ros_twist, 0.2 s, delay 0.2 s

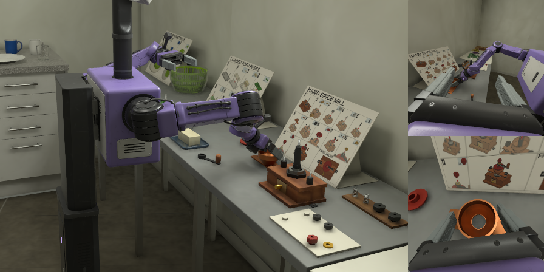R 626 36 50, 72 26 -64, 34 -94 0, 94. L 371 323 344, 31 -95 -7, -95 -30 -7, 94. Base. Camera -345 -1723 784, 35 88 -32, 93 -36 3

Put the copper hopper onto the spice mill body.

right_twist: {linear: {x: -0.001, y: 0.003, z: 0.000}, angular: {x: 0.00, y: 0.00, z: 0.00}}
right_gripper: {position: 0.075}
left_twist: {linear: {x: 0.000, y: 0.000, z: 0.000}, angular: {x: 0.00, y: 0.00, z: 0.00}}
left_gripper: {position: 0.094}
cmd_vel: {linear: {x: 0.000, y: 0.000}, angular: {z: 0.00}}
